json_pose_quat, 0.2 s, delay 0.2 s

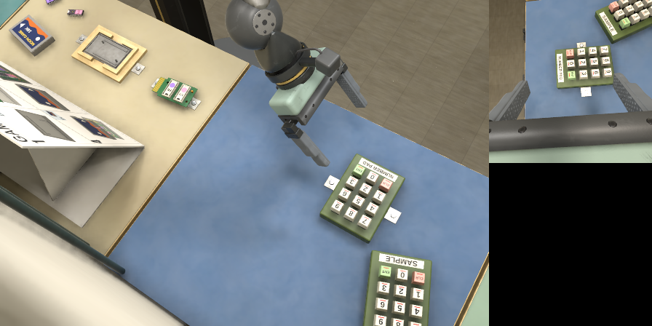R 540 -327 145, 64 -1 -77, -1 -100 0, 110. Base. Camera 673 -671 822, -31 29 -90, 83 54 -11
{"arm": {"position": [0.540, -0.327, 0.145], "rotation": [0.003, 0.940, -0.002, 0.340], "gripper": 0.110}, "base": [0.000, 0.000, 0.000]}

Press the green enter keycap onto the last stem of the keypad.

{"arm": {"position": [0.536, -0.327, 0.156], "rotation": [0.002, 0.941, -0.002, 0.339]}}
